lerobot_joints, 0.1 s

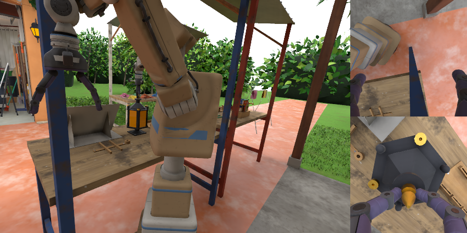R joints -25 146 -38 77 -16 61 -152, 309 -648 319, 0 0 -100, -1 -100 0, 18, tips 0 -18 145, 0 17 146. L joints 155 34 -121 111 -84 50 9, 316 283 406, 0 0 -100, 82 57 0, 126, tips 0 75 146, 0 -74 147. Torso joints 542. Base. Camera 48 732 515, -4 -97 -24, -100 2 9
{"right_j1.pos": -25.1, "right_j2.pos": 146.5, "right_j3.pos": -37.5, "right_j4.pos": 76.6, "right_j5.pos": -16.0, "right_j6.pos": 61.4, "right_j7.pos": -151.8, "right_grip.pos": 14, "right_thumb_x.pos": 0.0, "right_thumb_y.pos": -17.7, "right_thumb_z.pos": 145.4, "right_index_x.pos": 0.0, "right_index_y.pos": 16.7, "right_index_z.pos": 146.0, "left_j1.pos": 155.2, "left_j2.pos": 34.3, "left_j3.pos": -121.1, "left_j4.pos": 110.7, "left_j5.pos": -83.9, "left_j6.pos": 50.4, "left_j7.pos": 9.4, "left_grip.pos": 100, "left_thumb_x.pos": 0.0, "left_thumb_y.pos": 75.0, "left_thumb_z.pos": 146.2, "left_index_x.pos": 0.0, "left_index_y.pos": -74.0, "left_index_z.pos": 146.6, "t1.pos": 541.7, "forward.pos": 0.0, "left.pos": 0.0, "turn_left.pos": 0.0}

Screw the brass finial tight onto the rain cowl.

{"right_j1.pos": -24.0, "right_j2.pos": 144.4, "right_j3.pos": -32.7, "right_j4.pos": 75.7, "right_j5.pos": -26.2, "right_j6.pos": 60.3, "right_j7.pos": -129.7, "right_grip.pos": 3, "right_thumb_x.pos": 0.0, "right_thumb_y.pos": -5.7, "right_thumb_z.pos": 140.7, "right_index_x.pos": 0.0, "right_index_y.pos": -1.3, "right_index_z.pos": 138.6, "left_j1.pos": 155.2, "left_j2.pos": 34.3, "left_j3.pos": -121.0, "left_j4.pos": 110.7, "left_j5.pos": -83.8, "left_j6.pos": 50.4, "left_j7.pos": 9.4, "left_grip.pos": 100, "left_thumb_x.pos": 0.0, "left_thumb_y.pos": 75.0, "left_thumb_z.pos": 146.1, "left_index_x.pos": 0.0, "left_index_y.pos": -74.0, "left_index_z.pos": 146.6, "t1.pos": 541.7, "forward.pos": 0.0, "left.pos": 0.0, "turn_left.pos": 0.0}
